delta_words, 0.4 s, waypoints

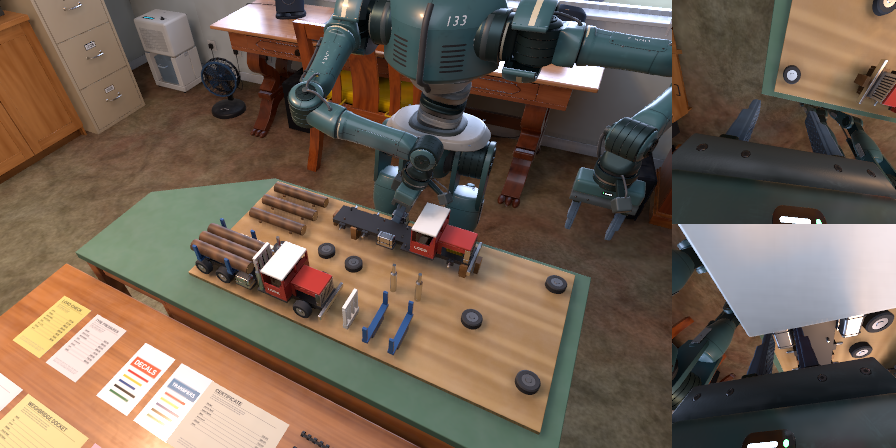R 116 769 825, -22 97 14, -49 1 -87, 28. L 471 657 638, 0 100 0, -87 0 48, 63. Base. Camera 845, -4 69 72, 100 6 0

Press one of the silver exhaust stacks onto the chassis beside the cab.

R right 1 up 8 near 1 tipaway 0 open 8 L right 0
